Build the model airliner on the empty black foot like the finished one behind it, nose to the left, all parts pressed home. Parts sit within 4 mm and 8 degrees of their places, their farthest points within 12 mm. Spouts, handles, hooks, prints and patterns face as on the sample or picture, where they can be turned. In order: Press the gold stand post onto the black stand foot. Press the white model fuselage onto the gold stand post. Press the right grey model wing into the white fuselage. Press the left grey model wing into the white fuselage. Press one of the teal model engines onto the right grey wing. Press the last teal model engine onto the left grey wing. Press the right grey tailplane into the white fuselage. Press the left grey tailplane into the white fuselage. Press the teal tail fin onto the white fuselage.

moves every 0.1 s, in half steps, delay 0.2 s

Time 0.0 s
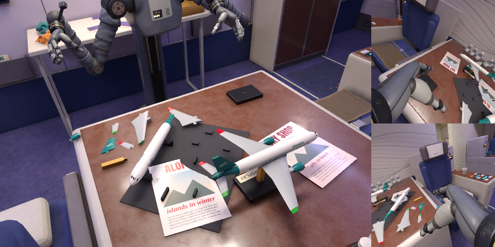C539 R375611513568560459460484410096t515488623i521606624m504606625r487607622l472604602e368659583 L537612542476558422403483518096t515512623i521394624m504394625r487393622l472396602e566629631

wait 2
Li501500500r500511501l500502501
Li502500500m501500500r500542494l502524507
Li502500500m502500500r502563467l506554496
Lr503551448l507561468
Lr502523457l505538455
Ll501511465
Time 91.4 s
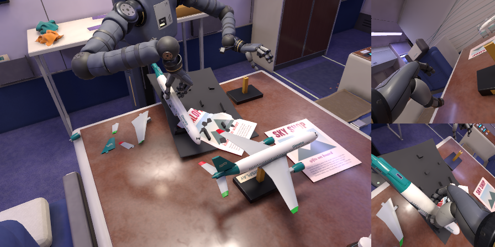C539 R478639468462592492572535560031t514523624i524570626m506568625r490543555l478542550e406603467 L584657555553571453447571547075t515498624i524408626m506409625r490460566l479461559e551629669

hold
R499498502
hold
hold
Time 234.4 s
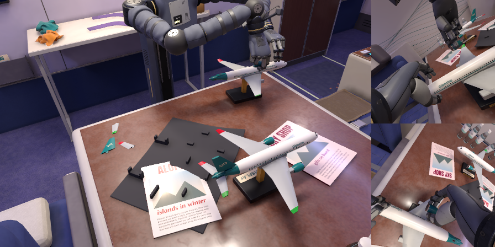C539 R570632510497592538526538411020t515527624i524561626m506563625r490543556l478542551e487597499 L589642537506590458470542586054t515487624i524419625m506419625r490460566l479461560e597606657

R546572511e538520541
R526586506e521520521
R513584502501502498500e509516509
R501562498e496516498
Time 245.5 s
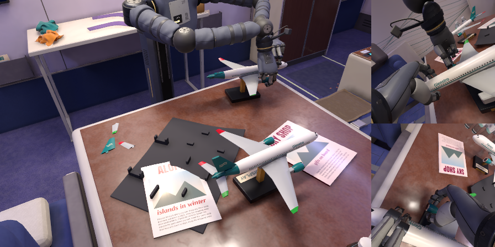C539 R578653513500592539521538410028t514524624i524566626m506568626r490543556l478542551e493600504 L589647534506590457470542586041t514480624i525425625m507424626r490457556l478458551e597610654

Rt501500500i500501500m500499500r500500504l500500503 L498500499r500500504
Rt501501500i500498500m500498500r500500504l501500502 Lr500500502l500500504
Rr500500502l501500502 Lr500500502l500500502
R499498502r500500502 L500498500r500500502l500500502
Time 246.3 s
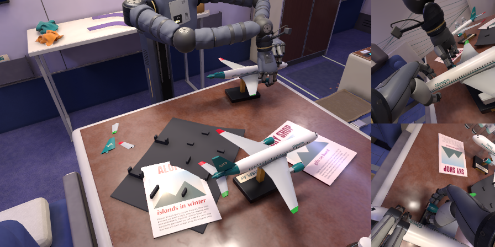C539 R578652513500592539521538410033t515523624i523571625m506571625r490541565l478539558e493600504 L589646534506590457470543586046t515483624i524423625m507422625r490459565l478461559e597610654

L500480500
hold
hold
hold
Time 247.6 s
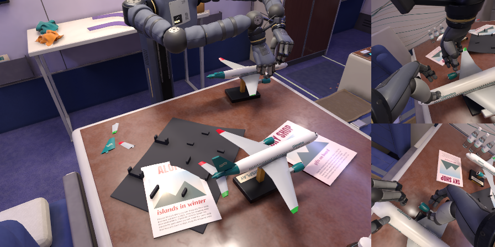C539 R574643510505595531541526413017t515531624i523563625m506561625r490540566l478539559e483597496 L590639528477594474468518593032t514479625i524432625m506432626r490460566l478461559e600597644

R474496498486470479500t500504500i500495500m500495500 L506506474520510532500i500505500m500506500
R474500498487472480500t500504500i500495500m500495500 L506518474520508532500i500505500m500506500
R472502497487472480500t500504500i500495500m500495500 L505534476520508532500t500501500i500505500m500506500
R472504497486470479500t500504500i500495500 L503550477516508530500i500505500m500506500
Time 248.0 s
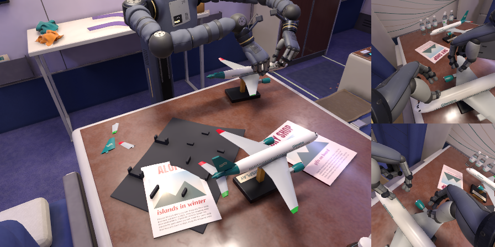C539 R568640509514596522562509422006t515535624i523558625m506555625r490540566l478539559e470598489 L591640523453588490474497596023t515477625i524439625m506439626r490460566l478461559e598599631

R472504497486470479500t500504500i500495500 L499558479514506525500i500505500m500506500
R472504497486470479500i500498500 L495552484512504517500i500505500m500505500
R472504497486470479500t500509497i499495498m500495498e436508490 L492536489506502510500t500495499i500502499m500501499
R470504498486472479500t502521491i497489495m499490494r500500497l501500498 L491520496503502504500t501485497i499505498m500505497r500500499l501500499
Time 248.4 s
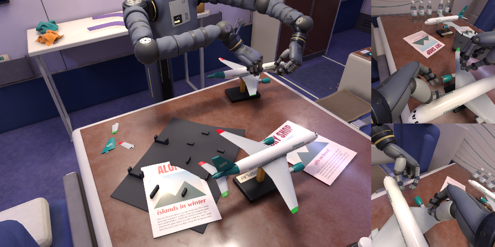C539 R563641508525596516578491438000t516540624i524552626m506551626r490540566l478539559e456601485 L590649519434575503482480596017t515478625i524445626m506446626r490460566l478461559e593606616

R472504497486472479500t503524489i497488495m499488493 L492508498t500494500i500502500m500501500r500500501l501500500
R472506497486470479500t501515494i498493497m499493496r500500497l501501497 Lt500495501
R473504496486470479500t501505498i499497499m501498499r500500497 Lt500498501r500500501
R471508495486470479500t500498500i499499499m502504501l500500498 Lt500495500i500501500
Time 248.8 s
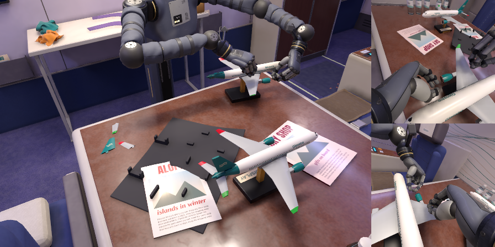C539 R557642507536593512586472458000t515544623i524550625m505548624r490540564l479539558e443603484 L588654517431572507485476596003t515468623i523449625m506451624r490460566l479461559e591608611

R472510497486470479500m500503501r500500497l500500498 L500500500t500493500
R472516497486470479500m500502501r500501498l500500498 Lt500494500
R473520496486472479500 Lt500495500
R474522494486472479500i500498500r500501500 Lt500494500
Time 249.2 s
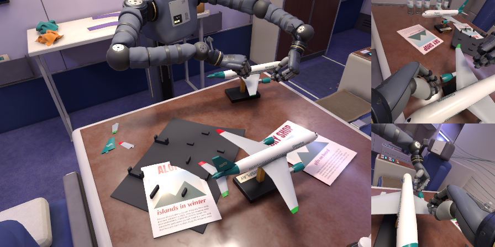C539 R552643507547587512588455482000t516544623i524552625m505548623r490540561l479540555e431605484 L588654517431572507485476596000t515464624i524450625m506450626r490460566l479461559e591608611

R473522496486470479500l500500501 Lt501487495i498506497m499506496r500500498l500500499
R479520496487474482500t499500500r500500501 Lt503474487i496513494m499512492r500500497l500500497
R487520498489478486500 Lt504472486i496514494m499514492r500500497
R497518501494484490500 Lt503481492i498510496m500509496r500500497l501500497
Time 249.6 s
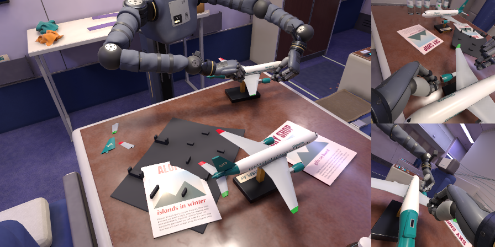C539 R547647506557581514581442506000t516544623i525552626m506548624r490541560l479540554e424603484 L588654517431572507485476596000t515459625i524450625m506450625r490460566l479461559e591608611

R505514503496492494500m500502501 Lt502492497i500506498m502503499r500500497l501499498
R507510504 Lt501501500i501501500m502498501r500500497l500500498
R505506503 Lt500502500r500500497l500500498
R504502500500500500500 Lm500499500r500499498l500500498
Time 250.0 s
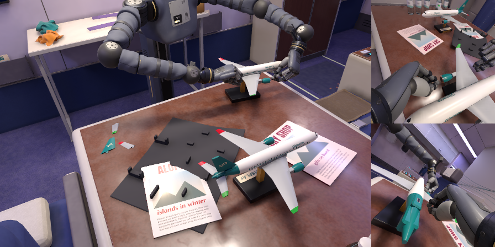C539 R546651505562577516575436518000t516543623i525552626m506548624r490541560l478540555e425602484 L588654517431572507485476596000t515455623i524450625m504453624r490460562l479460556e591608611

Ri499497499 Ll500499499
Li500501499r499498500
R499500502 Ll500500501
hold
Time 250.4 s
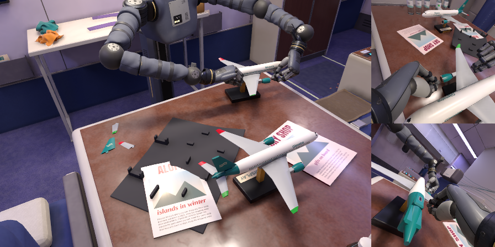C539 R547652506562577516574436519000t516543623i525552626m505548624r490541560l478540555e426603484 L588654517431572507485476596000t515458623i524450626m505451625r491460559l479460553e591608611

R502500501i499498499 L498500499r500500501
R506500501t499500499 L496502496
R512500504 L490504493
R513498504m499502501 L488504492
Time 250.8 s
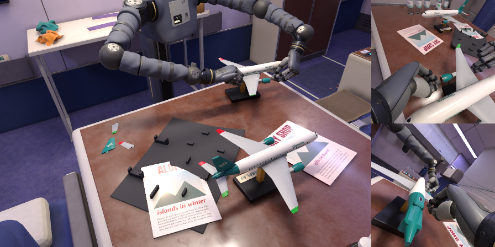C539 R547652506562577516574436519000t516543623i524551626m505548624r490541560l478540555e426603484 L588654517431572507484476596000t515458623i524449625m505451625r490458560l478460554e591608611

R514498503 L489504495i499502499
R514498503m500502501 L491502496
R512498504 L490500497i499502500m500501500
R508500502t500501500 L488500496i500501500
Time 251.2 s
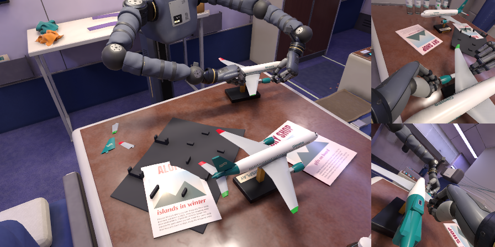C539 R549652506562577516574436519000t516543622i524551625m505549624r490541560l478540555e428604484 L586655516431572507485476596000t515458623i524450625m505451625r490459560l478460554e590609610

R510500503 L486500497e503496499
R512500504 L484500496e502494501
R512502504 L484500496i501498501
R513502502 L482500496
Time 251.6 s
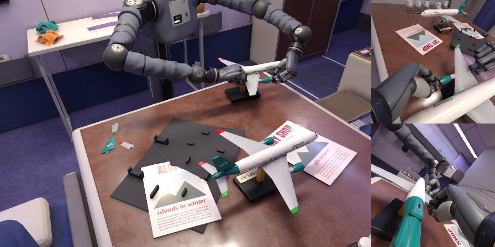C539 R551652507562577516574436519000t515540623i523548624m505546623r490541560l478540555e429604484 L586655515431572506484476596000t514460624i523453624m505452624r490459560l478460554e590608611

Rt500503499
Ri501504502 Lt500497499
Rm500506503 Lt500498499i501497501
hold
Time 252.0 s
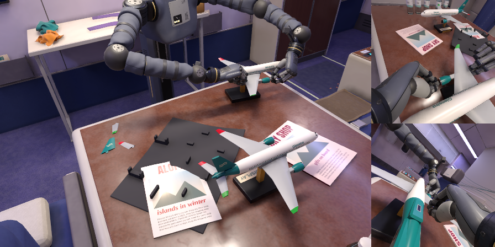C539 R551651507562577516574436518000t515539624i523546624m505545622r490541560l478540555e430604484 L585655515431573506483476596000t514460624i523453624m505452625r490459560l478460554e591608611

Rt500503498i502505501 Li502496501
hold
hold
R506504501t500503499i502506502m499507503 L487498498t500498499
R502504501 L492498498
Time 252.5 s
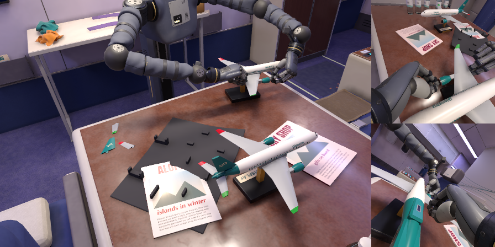C539 R551651507562577516574436518000t515538623i523546623m505544622r490541560l478540555e430604484 L585655515431573506483476596000t514460623i523453624m505452625r490459560l478460554e591608611

R498502499t500502499 L498498499m501500500
R492502498 L504498500
R490502497 L508498502
R492502498 L510500503
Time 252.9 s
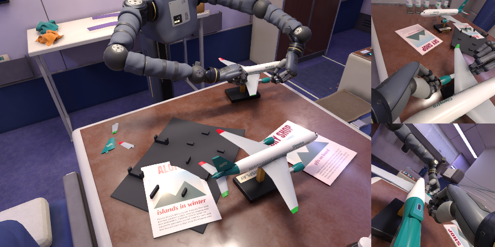C539 R551652507562577516574436519000t515540622i524548624m504547622r490541560l478540555e429604484 L586655515431572507484476596000t514460623i524452624m505451625r490459560l478460554e590608611

R496500500t501513496i498494498m500494498 L507500504
Rt503526488i496487494m500487493r500500499 Li499501500
Rt499492503i500501501m501502502r500499506l501499505
Rt499492503
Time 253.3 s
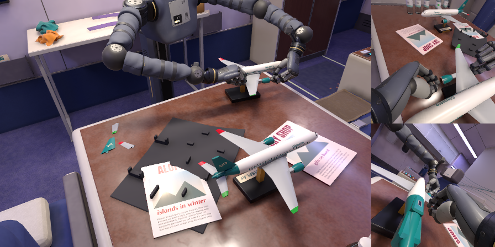C539 R549652506562577516574436519000t515542621i525551625m504550624r490541560l478540555e428604484 L587655516431572507485476596000t515460623i525450625m506451625r490459560l478460554e590608610

Ri499502501
R498494499l500500501 L504496500i500501500
R496486498t500500501 L506490501
R496472500i499499500 L508480502i499502499
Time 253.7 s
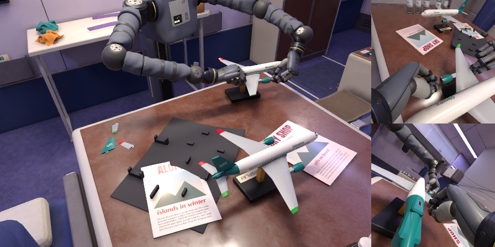C539 R549652506562577516574436519000t515539623i525552626m505551626r490540566l479539559e428604484 L587655516431572507485476596000t515460623i524450625m506451625r490459560l478460554e590608610

R494458499t500502500m501500499 L512468504
R494444499t500503500m501499499 L512452504
R496438498t500503500 L507438504
R498446499i500499500 L504430502
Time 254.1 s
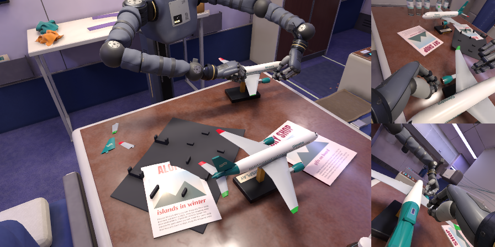C539 R548646506562577516574436519000t515539624i524551626m505552626r490540566l479539560e427600484 L589651516431572507484476596000t515460623i523451625m506451625r490459560l478460554e591606610

R499460502t502513494i498492496m499493496r500500498l500500499 L502432501e506464505
R500478500t503526487i496485493m499486492r500500497l500500497 L500446500e505468503
Rt504529485i495485492m499485491r500500497l501500497 L500466500t498498500
Rt502518491i496492496m500491495r500500497l501501497 L500484500
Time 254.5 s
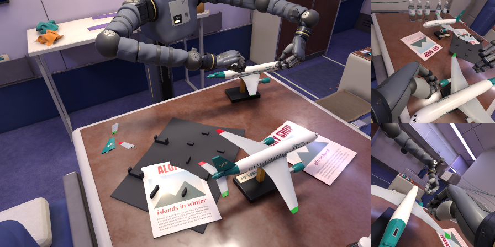C539 R548635506562577516574436519000t515542624i524550626m506551625r490540566l479539559e425591483 L590637517431572506484477596000t515460623i523451625m506451625r490459560l478460554e592600611

Rt500506497i497498499m500496498r500500497l501501497
Rt499497501i499501501m500501501r500500497 Lt499498499
Rt499495501i500501501m500502501r500500497l500500498
Rr500501498l500500498 B499500499
